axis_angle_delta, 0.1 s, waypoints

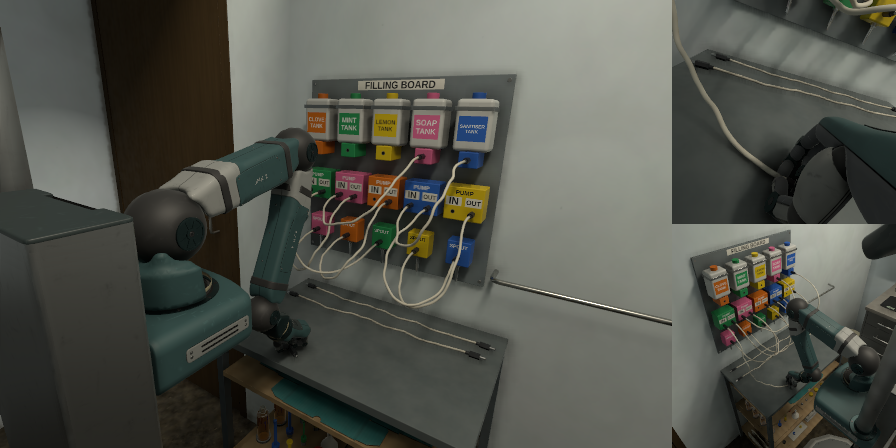R 407 50 -4, 15 34 -93, 92 -39 0, 0, tips 18 35 106, 19 51 108, 7 45 70. Base. Camera -251 -489 591, 82 50 -28, 53 -85 3

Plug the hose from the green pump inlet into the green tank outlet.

position: 0.0 -0.1 -0.1; rotation: -0.65 0.17 0.74 9.0; thumb: 0.0 0.6 -0.3; index: 0.1 -0.7 -0.4; middle: 0.0 0.0 -0.3
base: 0.0 0.0 0.0
